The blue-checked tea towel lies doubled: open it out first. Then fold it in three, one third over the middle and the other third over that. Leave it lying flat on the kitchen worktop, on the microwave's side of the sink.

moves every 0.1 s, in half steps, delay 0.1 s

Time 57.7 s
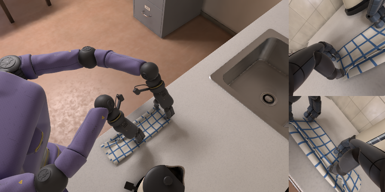C557 R492725349501600499583498445038t517513605i526567607m507567607e435681295 L524723379501600499428502569039t517487605i526432607m507432607e443694426

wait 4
R498498496 Li500501500
hold
hold
hold
R497488498 L497490498
R497478498 L496480499
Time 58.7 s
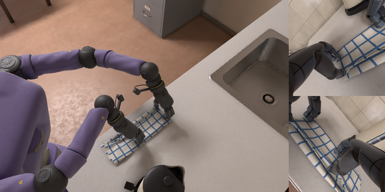C557 R492724349501600499583498445038t517513605i526567607m507567607e435680294 L524723379501600499428501569039t517487605i526433607m507433607e443694426

R496462499 L493462502
R492450501500498500500 L491446508
R484442501500492500500 L484434521
R478440503500488500500 L476432535
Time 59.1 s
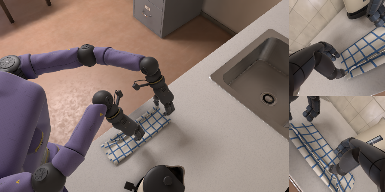C557 R491716349501600499584498446038t517513605i526567607m507567607e434677295 L523715380501600499428502569039t517487605i526433607m507433607e443691426

R474440505500484500500 L469430547
R468440509500482500500 L466430552e483470540
R467444507500482500500e491466488 L465432553e482470537
R471448505500482500500e487462490 L467438547e483474530
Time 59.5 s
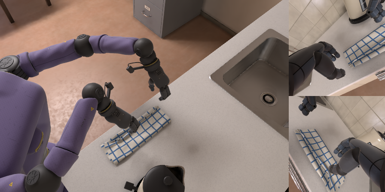C557 R486704351501600499590498456038t517513605i526567607m507567607e433671292 L517700391502600499428502569039t517487605i526433607m507433607e440685434

R478460503500486500500e489470494 L473452535
R486476502500492500500e491480498 L483470522
R493488500 L491486508
hold
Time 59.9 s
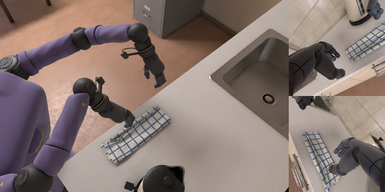C557 R482697352502600499593498464038t517513605i526567607m507567607e430663290 L513692398501600499428502569039t517487605i526433607m507433607e437681441

R497496498
hold
hold
hold
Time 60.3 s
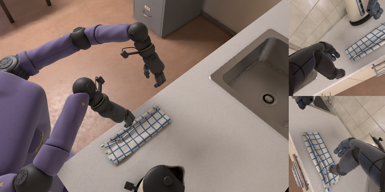C557 R482697352502600499593498464038t517513605i526567607m507567607e430663290 L512692398501600499428502569039t517487605i526433607m507433607e436681441

hold
hold
hold
hold
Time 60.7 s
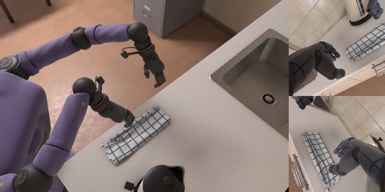C557 R482697352502600499593498464038t517513605i526567607m507567607e430663290 L512692398501600499428502569039t517487605i526433607m507433607e436681441

done
